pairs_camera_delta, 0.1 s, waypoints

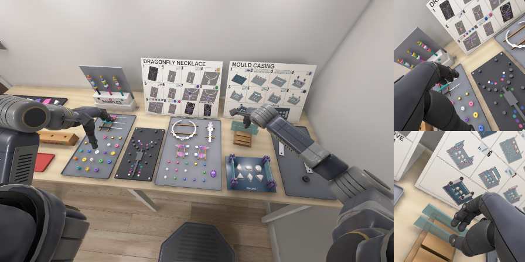R 246 -33 761, 1 55 84, 24 -81 53, 11, tips 15 34 125, 24 60 125, 7 59 125, -10 40 66, -21 39 59. L -333 2 543, 0 61 79, -9 79 -61, 96, tips 15 12 123, 21 -106 124, 4 -106 125, -13 -107 122, -28 -104 102. Base. Camera 663, 0 -61 -80

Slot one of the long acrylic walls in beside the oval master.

R: position x=+0 y=+9 z=+12 rotation rx=+0.1 ry=+0.0 rz=-0.2 grip=-1 thumb thumb_x=-1 thumb_y=+1 thumb_z=-1 index index_x=+0 index_y=+0 index_z=+0 middle middle_x=+0 middle_y=+0 middle_z=+0 ring ring_x=+0 ring_y=+0 ring_z=+0 little little_x=-1 little_y=+0 little_z=+0 | L: position x=+0 y=+0 z=+0 rotation rx=+0.1 ry=+0.0 rz=+0.0 | base forward=+0 left=+0 turn_left=+0.0
